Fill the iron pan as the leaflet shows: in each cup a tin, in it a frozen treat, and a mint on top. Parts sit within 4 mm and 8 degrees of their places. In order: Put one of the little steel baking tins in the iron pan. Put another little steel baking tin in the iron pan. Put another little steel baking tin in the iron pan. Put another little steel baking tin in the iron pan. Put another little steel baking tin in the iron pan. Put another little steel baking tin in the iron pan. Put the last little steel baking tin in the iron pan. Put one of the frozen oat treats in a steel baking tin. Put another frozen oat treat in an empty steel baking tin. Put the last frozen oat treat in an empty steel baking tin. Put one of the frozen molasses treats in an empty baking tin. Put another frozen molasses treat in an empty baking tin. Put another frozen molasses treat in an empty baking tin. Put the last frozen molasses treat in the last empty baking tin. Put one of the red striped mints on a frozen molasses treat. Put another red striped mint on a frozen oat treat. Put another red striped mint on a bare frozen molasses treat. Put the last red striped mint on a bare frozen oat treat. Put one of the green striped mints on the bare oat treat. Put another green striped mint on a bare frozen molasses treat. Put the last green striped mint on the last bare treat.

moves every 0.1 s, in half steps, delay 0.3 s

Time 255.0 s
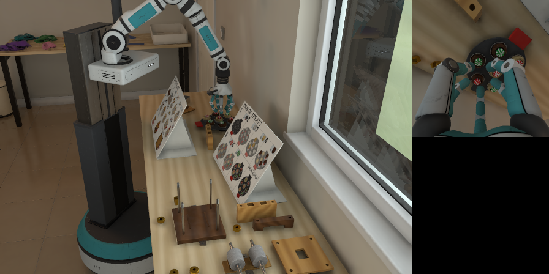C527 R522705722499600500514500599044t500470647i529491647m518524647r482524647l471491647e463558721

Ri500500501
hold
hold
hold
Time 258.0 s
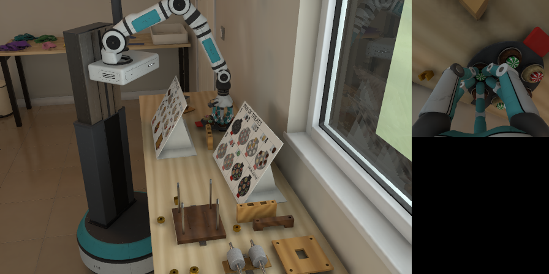C527 R523719721500600500515500599022t500481646i519494646m511516646r489515646l482494646e470569720

Rt500496501r496505501l495498501
Ri503499501r498503501l497499501
hold
R498496500
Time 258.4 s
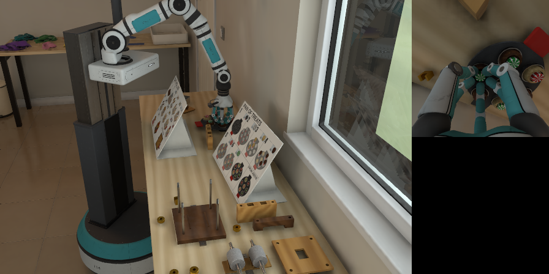C527 R523720721500600500515500599026t500478646i520494646m512517646r488516646l480494646e471569720

hold
hold
R496496499
hold
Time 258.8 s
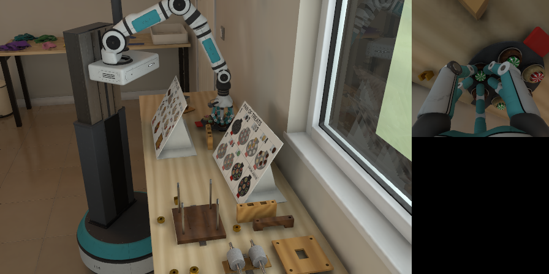C527 R523720721500600500515500599031t500476647i522493646m514519646r486519647l477493647e471569720

R498498498
R498498498
R498488500
R496476503t500498500i502499500m501501500r499501500l498500500
R495456507t500495500i505498500m503504500r497504500l495498500
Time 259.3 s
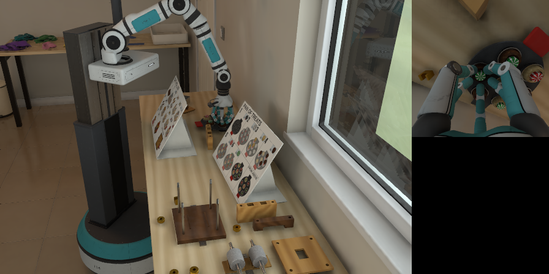C527 R523719721500600500515500599032t500476647i523493646m514519646r486519647l477493647e470569720

R494438513t500491500i508497500m505507500r495507500l492497500
R494422523t500490500i510497500m506509500r494509500l490497500
R492418532t500489500i511497500m507509500r493510500l489497500
R490422534t500489500i511497500m507509500r493510500l489496500
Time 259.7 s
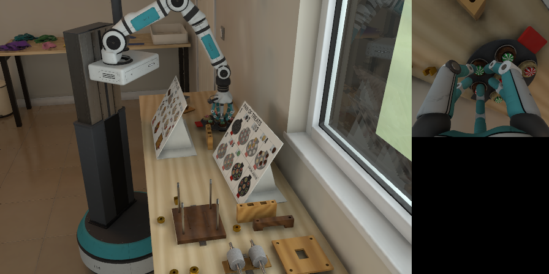C527 R523713722500600500515500599037t500473647i525492646m516521646r485521647l475492646e468565720

R490434532t500490500i510497500m506509500r493509500l490496500
R490454522
R494472513l496499500
R497486507r499501500
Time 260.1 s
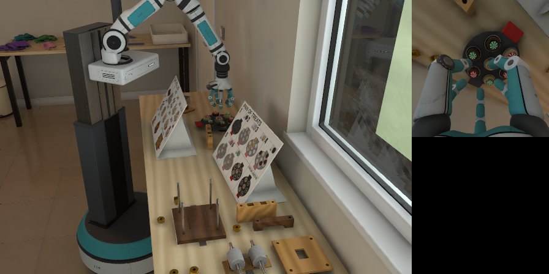C527 R522697729500600500515500599064t500459647i538488646m523532646r477533647l462488646e460554724

hold
hold
hold
hold
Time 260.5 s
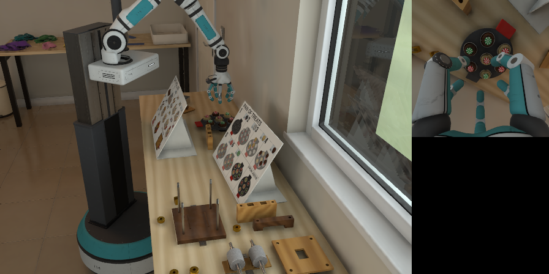C527 R521692732500600500515500599075t500455647i543486646m526537646r473537647l457486647e456550725

hold
hold
hold
hold
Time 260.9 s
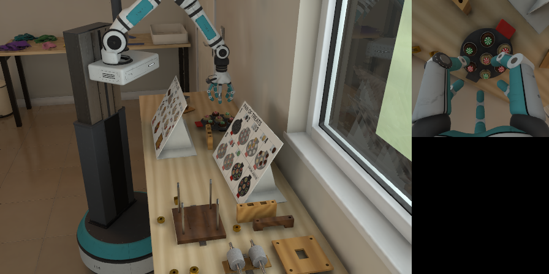C527 R521692732500600500515500599075t500455647i543486646m526537646r473537647l457486647e456550725

hold
hold
hold
hold
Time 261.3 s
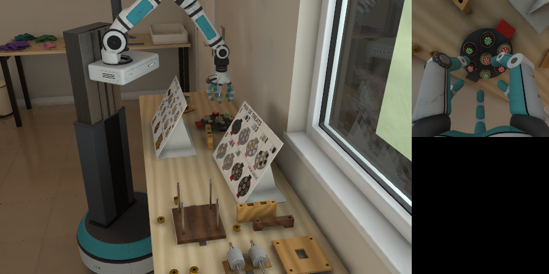C527 R521692732500600500515500599075t500455647i543486646m526537646r473537647l457486647e456550725

done
